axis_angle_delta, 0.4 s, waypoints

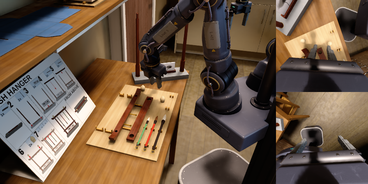R 369 -249 1039, 0 0 -100, 0 -100 0, 110. L 285 337 899, 10 -26 -96, -97 -24 -4, 33. Base. Camera -481 884 1498, 71 -42 -57, -51 -86 -1

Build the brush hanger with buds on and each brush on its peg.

right position: 0.0 0.0 0.0; rotation: -0.22 -0.98 -0.02 0.1
left position: -5.2 9.2 -3.3; rotation: -0.23 -0.04 0.97 28.2
